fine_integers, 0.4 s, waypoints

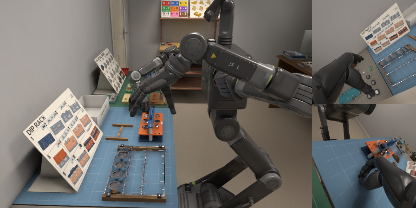R 393 -228 17, 0 0 -100, -51 86 0, 11, tips 16 33 124, 23 61 125, 6 58 125, -10 40 61, -21 40 55. L 304 473 371, 0 0 -100, -100 0 0, 96, tips 15 12 123, 21 -106 124, 4 -106 125, -13 -107 122, -28 -104 102. Base. Camera 274 1121 687, 3 -91 -42, -100 -4 0
39261,-22827,1669,-8221,30296,-32,1148,1562,3290,12425,2337,6075,12515,591,5801,12498,-1001,3975,6142,-2078,3977,5512,30448,47288,37059,-22219,22189,-60,9600,1503,1199,12309,2111,-10565,12424,398,-10619,12530,-1256,-10691,12154,-2815,-10436,10223,0,0,0

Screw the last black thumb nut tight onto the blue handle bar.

39346,-22814,3034,-8223,30296,-29,0,1562,4590,12025,2237,5372,12314,590,5099,12194,-999,4082,5783,-2124,4135,5196,30459,47273,37061,-22220,22190,-55,9600,1502,1199,12309,2112,-10565,12424,398,-10618,12530,-1257,-10691,12154,-2816,-10436,10223,3,-7,-2
